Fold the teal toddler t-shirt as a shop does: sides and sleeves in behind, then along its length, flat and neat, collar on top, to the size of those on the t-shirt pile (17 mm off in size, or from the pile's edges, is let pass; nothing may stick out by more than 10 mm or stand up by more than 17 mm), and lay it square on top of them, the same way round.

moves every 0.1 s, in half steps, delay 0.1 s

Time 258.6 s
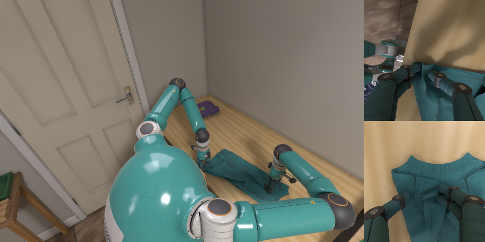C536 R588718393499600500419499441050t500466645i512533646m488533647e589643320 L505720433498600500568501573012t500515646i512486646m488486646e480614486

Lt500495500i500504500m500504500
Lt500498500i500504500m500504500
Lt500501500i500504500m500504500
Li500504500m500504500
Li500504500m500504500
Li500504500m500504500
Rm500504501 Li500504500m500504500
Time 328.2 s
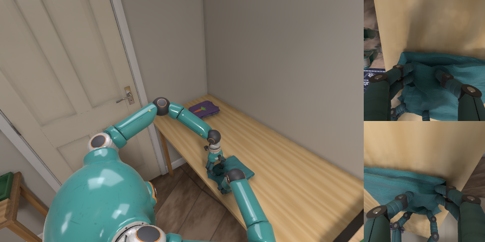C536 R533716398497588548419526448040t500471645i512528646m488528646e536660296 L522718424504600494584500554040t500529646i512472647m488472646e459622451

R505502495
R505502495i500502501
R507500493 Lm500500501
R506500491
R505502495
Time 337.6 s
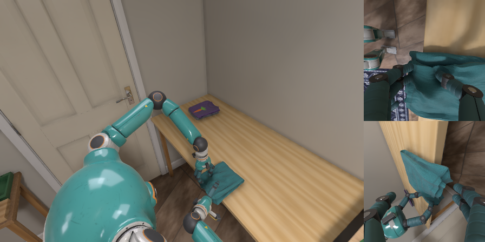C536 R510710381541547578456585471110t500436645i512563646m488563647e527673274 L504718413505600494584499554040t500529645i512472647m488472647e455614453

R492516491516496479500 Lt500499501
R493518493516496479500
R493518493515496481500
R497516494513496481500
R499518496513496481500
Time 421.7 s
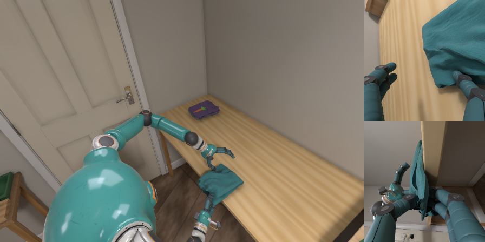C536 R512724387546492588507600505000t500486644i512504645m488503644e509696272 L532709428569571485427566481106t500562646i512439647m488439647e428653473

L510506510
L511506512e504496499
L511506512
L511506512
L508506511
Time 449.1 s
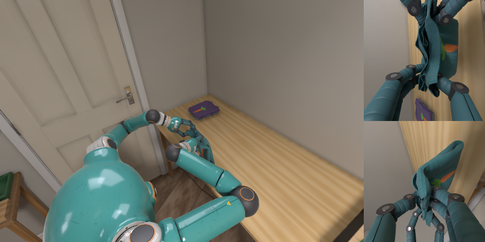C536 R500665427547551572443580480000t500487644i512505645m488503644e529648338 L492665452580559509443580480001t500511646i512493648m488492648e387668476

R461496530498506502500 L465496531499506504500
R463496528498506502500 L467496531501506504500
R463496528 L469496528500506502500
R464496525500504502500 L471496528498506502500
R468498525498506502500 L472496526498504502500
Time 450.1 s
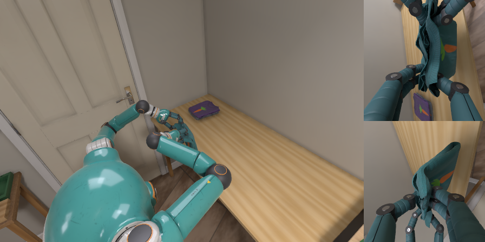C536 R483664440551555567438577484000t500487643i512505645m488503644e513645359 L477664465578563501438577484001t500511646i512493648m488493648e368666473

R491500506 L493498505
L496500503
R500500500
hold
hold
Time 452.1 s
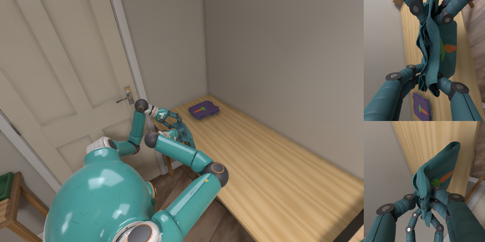C536 R482664441551555566438577484000t500487643i512505645m488503644e512646360 L476663466578563500438577484001t500511646i512493648m488493648e399694461

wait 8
B502502504
B509508517
B518516535
R502504508498500500500 B526523550
B530526557
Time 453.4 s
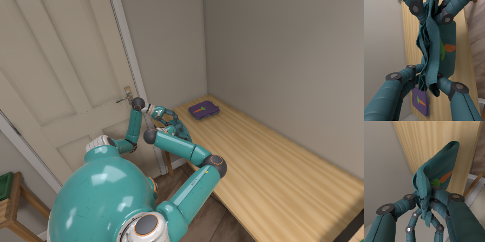C536 R475664456544555571439577478000t500487643i512505645m488503644e512646378 L466663480577563508440577478001t500511646i512493648m488493648e390694468

B528525554
Ri500483491 B522519542
B513511525
B505504508
B507504500
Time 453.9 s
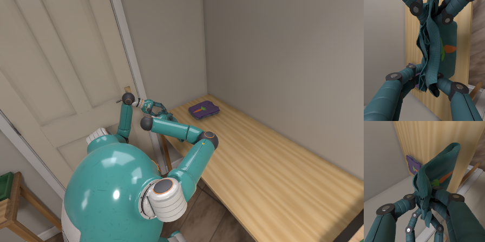C536 R463664477535555576443576470000t500487643i512505645m488503644e510646405 L451664500576563518443577470001t500511646i512493648m488493648e377694477

B517508498
B528514499
B538520500
B546524501
B551527501
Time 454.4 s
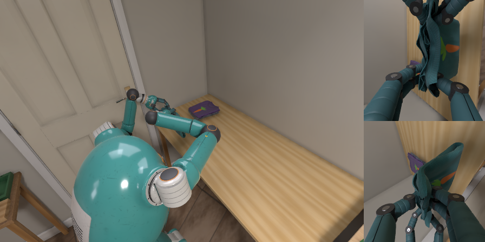C536 R468664491535555576443577471000t500487643i512505645m488503644e514646416 L456663513576563518443577470001t500511646i512493648m488493648e381694489

B555529500
B557530500
B557530500
B556529500
B553527500
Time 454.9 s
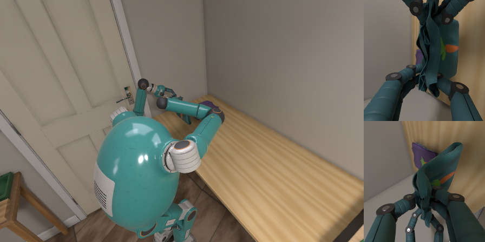C536 R480664528535555576443576470000t500487643i512505645m488503644e527646455 L468664550575563518443576470001t500511646i512493648m488493648e394694528

B548525500
B541521500
B533517500
B524513500
B514508500
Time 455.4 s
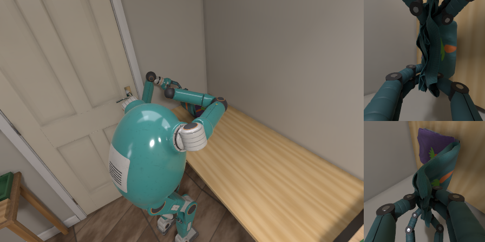C536 R487664549535555576443576470000t500487643i512505645m488503644e533646475 L475664572575563517443576470001t500511646i512493648m488493648e401694548

hold
hold
hold
hold
L501502504
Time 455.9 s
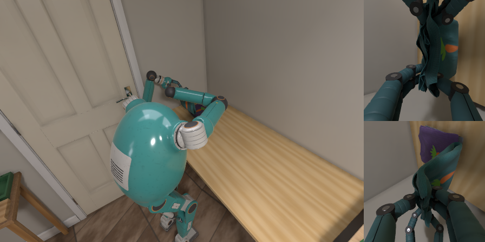C536 R487664551535555576443577470000t500487643i512505645m488503644e535646479 L475663573576563518443577470001t500511646i512493648m488493648e402694552

hold
hold
hold
hold
hold
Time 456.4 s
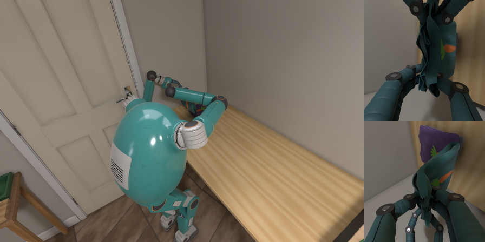C536 R487664551535555576443577470000t500487643i512505645m488503644e535646479 L476663574576563518443577470001t500511646i512493648m488493648e402694552

hold
hold
hold
hold
hold
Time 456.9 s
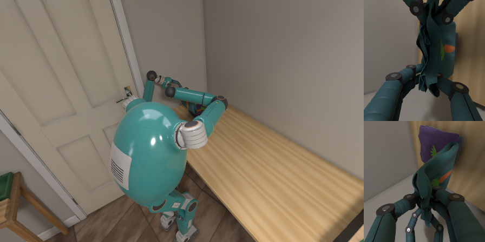C536 R487664551535555576443576470000t500487643i512505645m488503644e535646479 L476663574576563518443577470001t500511646i512493648m488493648e402694552

R504502499498500502500 L504502499498500502500e495494505
R508504498499500504500 L508504498499500504500e487488509
R510508498497500507500 L509506496497500507500e486484511
R512510498495500507500 L509508496495500507500e488482512
R512510498495500507500 L512508498495500507500e491480514
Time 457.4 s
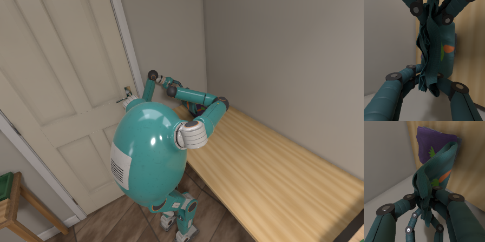C536 R489665551533558575440574469000t500487643i512505645m488503645e536647478 L477665573573566516440574469001t500511646i512493648m488493648e400692553

R512510500496500509500 L512510500496500509500e493480516
R513512502496500509500 L511512502496500511500e493478516
R513516504496500509500 L509512504496500509500e493478516
R509514504496500511500 L509512504496500509500e492478514
R509516502496500511500 L509514504496500509500e492478512
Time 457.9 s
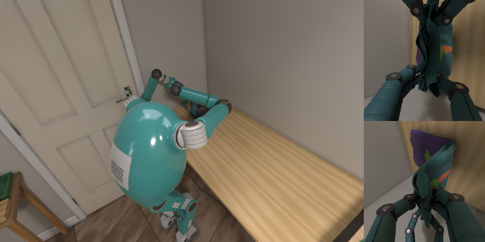C536 R492669551527564572434567466000t500488643i512505645m488503645e539650475 L480668574567573513434567466001t500511646i512494648m488493648e398686557

R507512503496500509500m500484492 L509512504496500509500e492478512
R507514503495500507500 L507514503496500509500e492482510
R505512503497500505500 L505512503497500507500e492484510
R505508503497500505500t500521489 L503508504497500505500e489484508
R502504502 Le493490503
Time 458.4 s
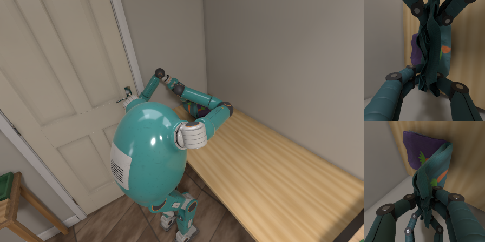C536 R494673552523568570430561463000t500488643i512505645m488503645e541653474 L482672575561578511429561463001t500512646i512494648m488493648e396680560

hold
L500502500
hold
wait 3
R500498498
hold
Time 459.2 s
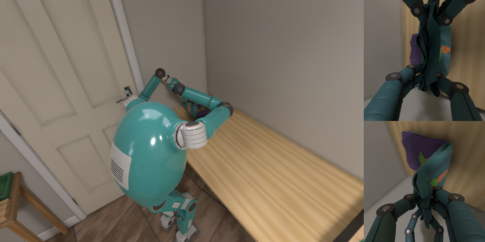C536 R494673552522569569429560463000t500488643i512505645m488503645e541653473 L482672575561578510429560463001t500512646i512494648m488493648e395679561

hold
hold
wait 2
Le510508498
Le531526492
R500500500 Le548538487
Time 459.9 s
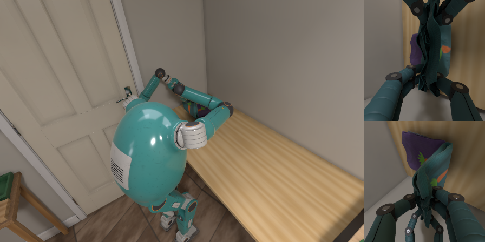C536 R494673552522569569429560463000t500488643i512505645m488503645e541653473 L482672575561578510429560463001t500512646i512494648m488493648e398682560

Le554538483
Le555534481
Le553528481
hold
Le513506495
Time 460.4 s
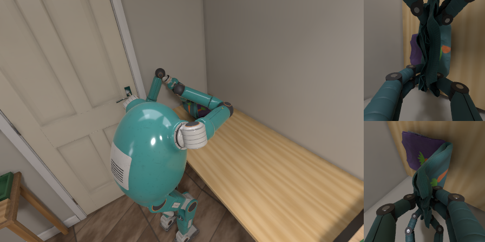C536 R494673552522569569429560463000t500488643i512505645m488503645e541653473 L482672575561578510429560463001t500511646i512494648m488493648e409690556

hold
hold
hold
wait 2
R498506500505500493500 L498506498508500486500e466518484
R498510498508500486500 L498512498513500473500e437536467
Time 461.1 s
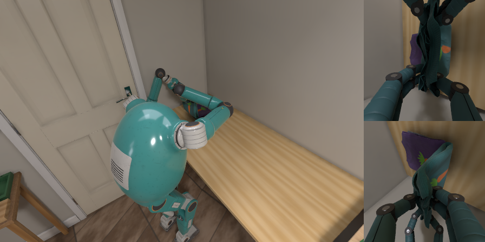C536 R494673552522569569429560463000t500488643i512505645m488503645e541653473 L482672575561578510429560463001t500511646i512494648m488493648e411690555

R495514497508500486500 L496514499515500471500e429538461
R498512498506500489500 L498512498513500475500e439530461
R504510501503500493500 L504510501508500486500e466518474
R509508504 L509506504e494506491
R516506507 L514506508e506502501
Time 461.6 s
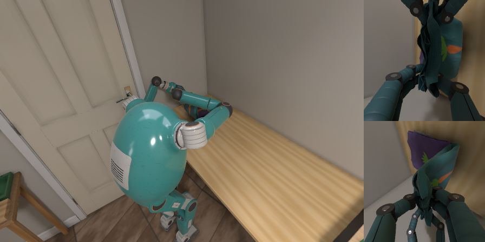C536 R494675552529562573436569467000t500487643i512505645m488503645e541654474 L482675575576562518444577471001t500511646i512493648m488493648e397698547

R518506509 L518506509
R520506510 L520506510
R523504512498500502500 L523504512
R527502513 L525502513498500502500
R527502513499500504500 L527502513497500505500
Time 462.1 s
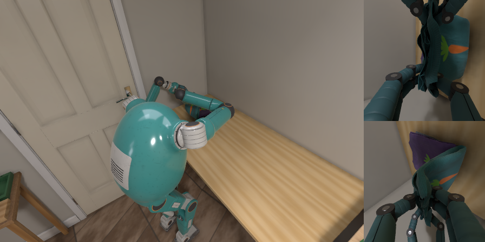C536 R499677555529562573436569467000t500487643i512505645m488503645e543654472 L487676577576562518444577471001t500511646i512493648m488493648e400698548

R529502515497500507500 L529502515497500507500
R531504514497500507500 L530502517497500507500
R531504514497500507500 L530504517497500507500
R532506516495500507500 L529508515498500509500
R530508517496500509500 L529510515496500509500
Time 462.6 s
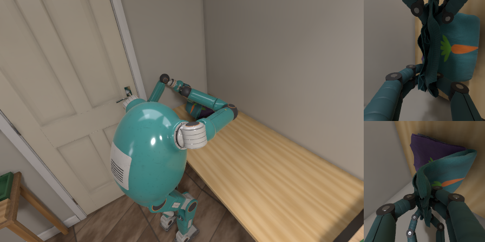C536 R508678559525566571432564465000t500488643i512505645m488503645e547654468 L496678582572568516439572468001t500511646i512493648m488493648e408692554

R529512515496500509500 L530512517496500509500
R531512514496500509500 L529512515496500509500
R529512515496500509500 L527512515496498509500
R525514513494500511500 L527514513494498511500
R525514512494500511500 L525514512494500511500
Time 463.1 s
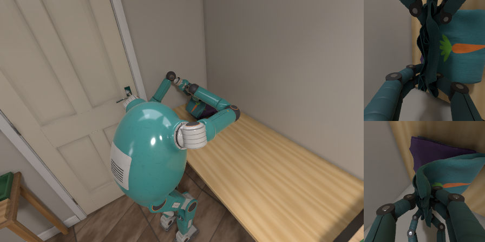C536 R515681563519571568427557462000t500488643i512505645m488503645e549655466 L503681586566574513433566465001t500511646i512494648m488493648e415689556

R524514510496500509500 L523514512494500511500
R520514510496500509500 L518516511494500511500
R518514509496500509500 L516514509496500509500
R516514507497500507500 L516512507497500507500
R513512506497500507500 L514510508497500507500
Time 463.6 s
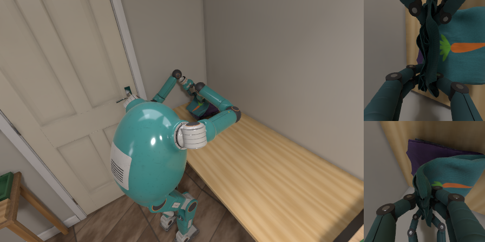C536 R520685566512576564422547459000t500488643i512505645m488503645e550656465 L509685589558581509427557462001t500511646i512494648m488493648e422684559

R509508504 L509508506497500507500
R505504503498500502500 L505506503
hold
R500500500
hold
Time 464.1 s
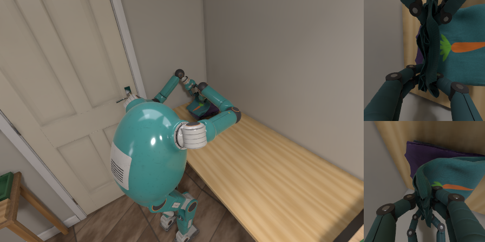C536 R523687567509577563420544458000t500488643i512505645m488503645e550657465 L511687590555583507425553461001t500511646i512494648m488493648e425683560

hold
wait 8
R504502501498500502500 L504502501498500502500
R507506505 L507506505497500505500
R511510506497500505500 L511510506497500507500
R511512506497500507500 L511514506497500507500
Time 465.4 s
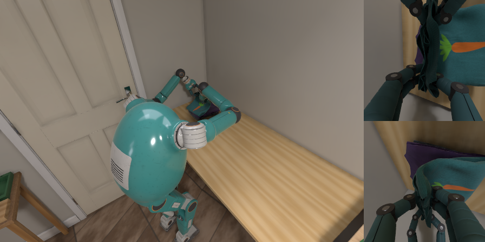C536 R524689568508578562419541458000t500488643i512505645m488503645e550657465 L512688591552585506423550460001t500511646i512494648m488493648e427681560

R513514506498502509500 L513516506495500507500
R513514506496502509500 L514516508496500509500
R516516507496500509500 L516518507496500511500
R518518509496500509500 L518518509496500511500
R518520509494500509500 L518520509494500511500
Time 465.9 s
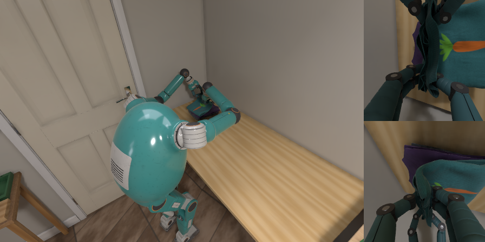C536 R527692569502580559416534457000t500488643i512505645m488503645e549658465 L516693592546589502420543459001t500512646i512494648m488493648e431679560

R516520509494500509500 L516520509494500511500
R518522509494500511500 L516520509494498511500
R520524508494500511500 L516520509494498513500
R518522509494500511500 L516520507494500513500
R516522507494500511500 L514518508494500513500
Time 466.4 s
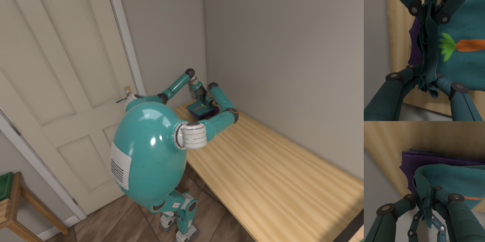C536 R532699572492584554413521455000t500488643i512505645m488503645e546659467 L520699595534594496415529456001t500512646i512494648m488493648e442672560

R516520507494500511500 L514518508494500513500
R516520507494500511500 L514518508494500511500
R514516508496500509500 L514518508494500511500
R513512506496502509500 L512516508496500511500
R511510504496502509500 L511512506496500509500
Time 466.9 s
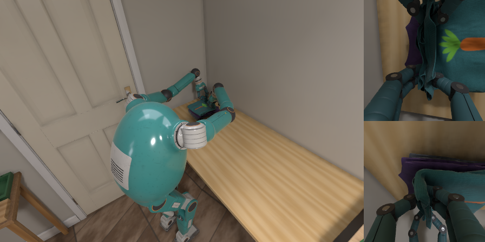C536 R536703574484585550412511454000t500488643i512505645m488503645e543659470 L524704596524597491413518455001t500512646i512494648m488493648e449666559

R509510504495500507500 L509512506495500507500
R507510503497500507500 L509510506497500507500
R507508503497500505500 L507510505499500506500
hold
R502504500
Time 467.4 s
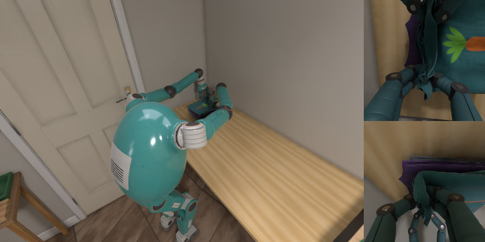C536 R537705575479585547411504454000t500488643i512505645m488503645e540658473 L526706597518598488412511454001t500511646i512494648m488493648e458658557

hold
hold
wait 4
R504504499 L504502499
R506504499500500498500 L506502499500500498500
R508504498501500496500 L508500500502500498500
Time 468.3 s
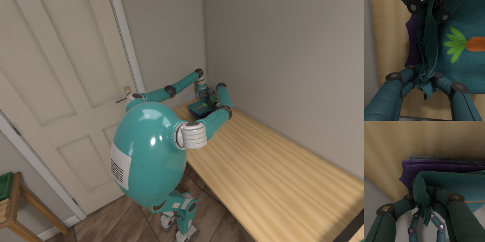C536 R537705575479585547411504454000t500488643i512505645m488503645e540657473 L526706597519598488412511454001t500511646i512494648m488493648e458658557

R510504498 L508500500501500496500
R509502496501502496500 L510500498501500496500
R509502496501502496500 L508502498501500496500
R509504496501500496500 L510500498504500497500
L506500501502500498500
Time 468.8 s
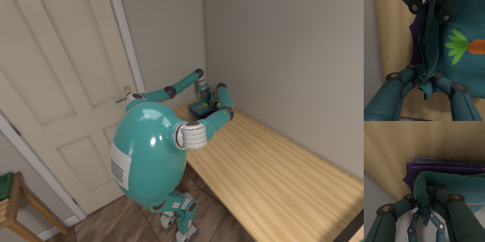C536 R539705574482585549411507454000t500488643i512505646m488503645e542658472 L528706597522597490412515454001t500511646i512494648m488493648e457659557

hold
L502502500
L502502500
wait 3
R504502499
R506502501
R508502500
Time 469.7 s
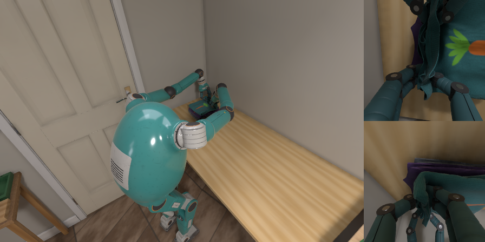C536 R539705574482585549412508454000t500488643i512505646m488503645e542658471 L529706597522597490412516454001t500511646i512494648m488493648e458659557

R506504501
R506504501
hold
R504502501
hold
